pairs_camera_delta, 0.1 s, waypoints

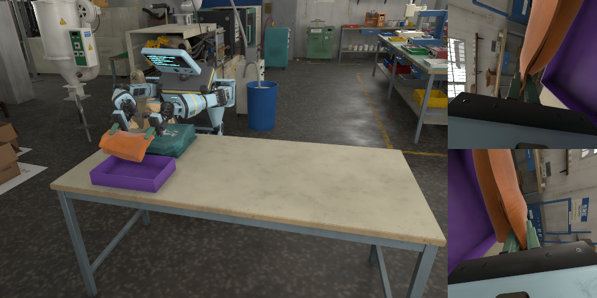R -530 -67 1516, -17 71 -68, -13 -70 -70, 15. L -353 -48 1469, -32 70 -64, 11 70 71, 9. Base. Camera 788, -3 -90 -43

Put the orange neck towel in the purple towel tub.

R: position x=-2 y=+12 z=-5 rotation rx=+4.1 ry=+0.2 rz=-0.7 grip=-7 | L: position x=-3 y=+13 z=-4 rotation rx=+3.8 ry=+0.6 rz=-1.4 grip=-3 | base forward=+0 left=+0 turn_left=+0.0
